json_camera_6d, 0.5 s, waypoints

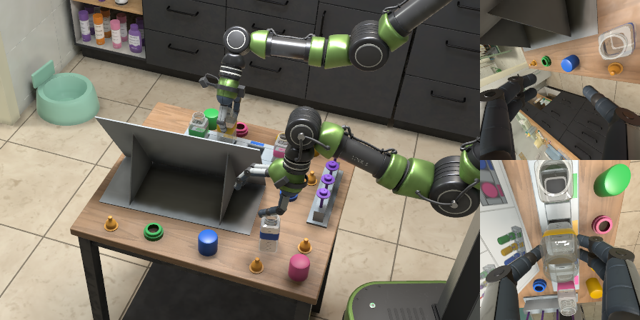R -36 -109 1850, -4 72 69, 31 -65 70, 42, tips 0 -29 144, 12 30 146, -12 30 146. L 30 88 1538, -66 45 60, 59 80 6, 68, tips 0 43 145, 12 -42 147, -12 -42 147. Base. Camera 1299, 4 -74 -68
{"right": {"position": [-0.036, -0.109, 1.850], "rotation": [-0.949, -0.242, 0.203, 0.314, -0.647, 0.695], "gripper": 0.042, "thumb": [0.000, -0.029, 0.144], "index": [0.012, 0.030, 0.146], "middle": [-0.012, 0.030, 0.146]}, "left": {"position": [0.030, 0.088, 1.538], "rotation": [0.455, -0.393, 0.799, 0.594, 0.802, 0.055], "gripper": 0.068, "thumb": [0.000, 0.043, 0.145], "index": [0.012, -0.042, 0.147], "middle": [-0.012, -0.042, 0.147]}, "base": [0.000, 0.000, 0.000]}

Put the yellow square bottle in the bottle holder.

{"right": {"position": [-0.036, -0.109, 1.849], "rotation": [-0.949, -0.242, 0.203, 0.314, -0.647, 0.695], "gripper": 0.027, "thumb": [0.000, -0.006, 0.137], "index": [0.012, 0.010, 0.140], "middle": [-0.012, 0.010, 0.140]}, "left": {"position": [0.034, 0.083, 1.554], "rotation": [-0.057, -0.838, 0.543, 0.763, 0.315, 0.565], "gripper": 0.069, "thumb": [0.000, 0.043, 0.145], "index": [0.012, -0.042, 0.147], "middle": [-0.012, -0.042, 0.147]}, "base": [0.000, 0.000, 0.000]}
